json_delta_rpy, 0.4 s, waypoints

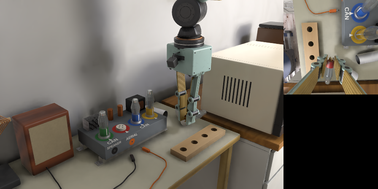R 794 244 65, -1 -3 -100, 98 -18 0, 24. Base. Camera 319 905 469, 67 -64 -38, -69 -72 -1

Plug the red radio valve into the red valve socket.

{"arm": {"position": {"x": 20.4, "y": 3.5, "z": 11.2}, "rotation": {"roll": 0.0, "pitch": -0.5, "yaw": -20.8}, "grip": 0.10}, "base": {"forward": -0.1, "left": 0.2, "turn_left": 0.0}}
